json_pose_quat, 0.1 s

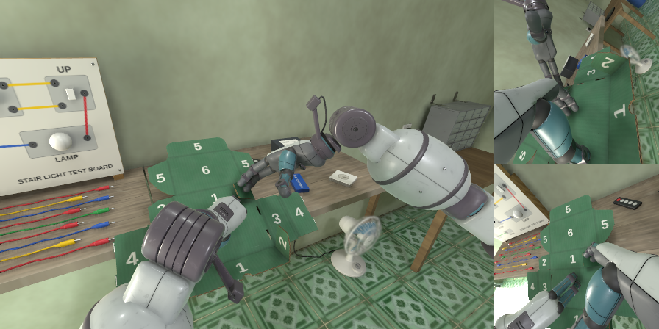R 855 -65 941, -25 81 -53, 90 0 -43, 119, tips 21 -45 130, 30 159 131, 6 160 132. L 864 30 848, 55 6 -83, -49 83 -26, 78, tips 20 -10 153, 30 -108 155, 6 -108 154. Base. Camera 454 161 1250, 79 -40 -46, -44 -90 2
{"right": {"position": [0.855, -0.065, 0.941], "rotation": [0.453, -0.686, -0.543, -0.173], "gripper": 0.119, "thumb": [0.021, -0.045, 0.130], "index": [0.030, 0.159, 0.131], "middle": [0.006, 0.160, 0.132]}, "left": {"position": [0.864, 0.030, 0.848], "rotation": [0.282, -0.282, 0.915, -0.054], "gripper": 0.078, "thumb": [0.020, -0.010, 0.153], "index": [0.030, -0.108, 0.155], "middle": [0.006, -0.108, 0.154]}, "base": [0.000, 0.000, 0.000]}

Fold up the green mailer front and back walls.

{"right": {"position": [0.857, -0.107, 0.952], "rotation": [0.501, -0.682, -0.499, -0.188], "thumb": [0.022, -0.045, 0.130], "index": [0.030, 0.160, 0.131]}, "left": {"position": [0.871, 0.031, 0.836], "rotation": [0.284, -0.281, 0.915, -0.060], "gripper": 0.080, "thumb": [0.026, -0.007, 0.154], "index": [0.029, -0.107, 0.155]}}
